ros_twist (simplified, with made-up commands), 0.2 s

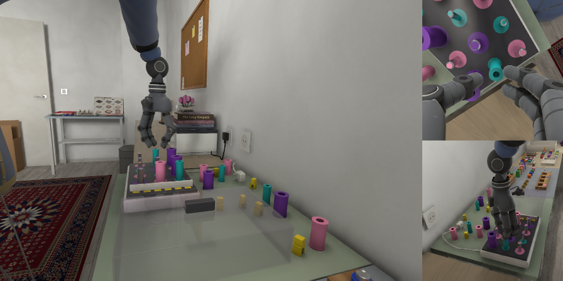R 631 79 136, -1 1 -100, -76 65 1, 28, tips 0 -26 176, 15 25 178, -15 25 178. Base. Camera 556 -750 301, 32 93 -18, 95 -32 4

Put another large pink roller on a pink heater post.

twist: {linear: {x: 0.126, y: -0.019, z: 0.076}, angular: {x: 0.02, y: -0.01, z: 0.13}}
gripper: {position: 0.034}
thumb: {thumb_x: 0.000, thumb_y: 0.000, thumb_z: 0.000}
index: {index_x: 0.000, index_y: 0.000, index_z: 0.000}
middle: {middle_x: 0.000, middle_y: 0.000, middle_z: 0.000}
cmd_vel: {linear: {x: 0.000, y: 0.000}, angular: {z: 0.00}}
